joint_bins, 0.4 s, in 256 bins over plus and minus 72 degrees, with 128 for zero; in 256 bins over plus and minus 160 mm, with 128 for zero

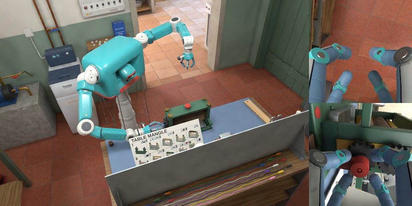R joints 31 51 -66 92 41 20 52, 495 -145 96, 60 80 -8, 55 -33 76, 38, tips 0 -25 123, 25 0 123, 0 26 123, -25 0 123. L joints 68 85 -61 115 -82 89 -108, 398 373 263, 0 0 -100, -90 -44 0, 35, tips 0 24 123, 24 0 123, 0 -25 123, -24 0 123. Torso joints 564. Base. Camera 1164 -958 1292, -48 56 -67, 80 59 -8

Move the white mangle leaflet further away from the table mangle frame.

132 139 119 137 145 133 116 77 128 128 128 128 128 128 128 128 128 128 128 128 131 125 128 127 123 128 151 104 128 135 128 135 128 128 128 122 128 122 128 128 128 128 128 128
